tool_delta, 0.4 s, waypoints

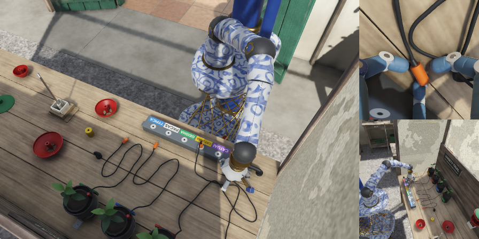R 157 1004 383, -6 100 3, -100 -7 3, 32, tips 0 -24 132, 21 13 132, -20 12 132. Base. Camera 1805, -3 83 55, 100 4 0

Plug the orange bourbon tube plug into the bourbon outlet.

R498499500498492504499t500500500i499498502m500500500 B500500500
